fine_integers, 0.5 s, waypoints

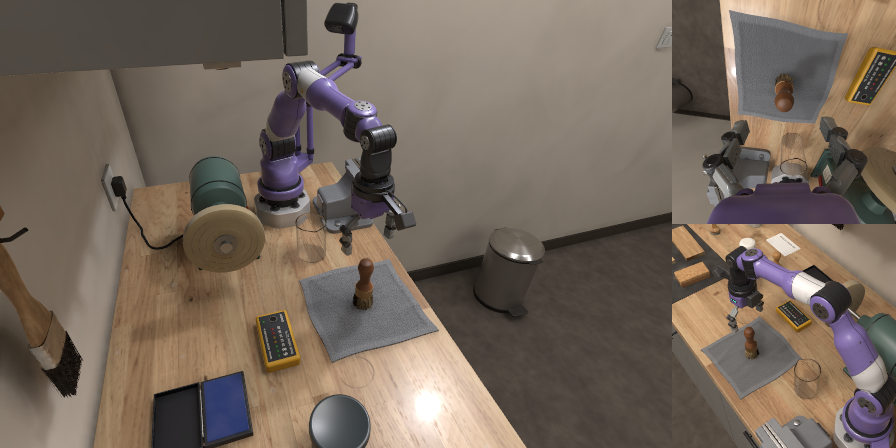R 329 -204 161, -1 0 -100, -53 -85 0, 82. Camera 518 -733 618, -35 72 -59, 89 45 2
32884,-20405,16081,-30189,8652,132,8183

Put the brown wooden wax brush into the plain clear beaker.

32999,-20519,14772,-30156,8832,35,6782
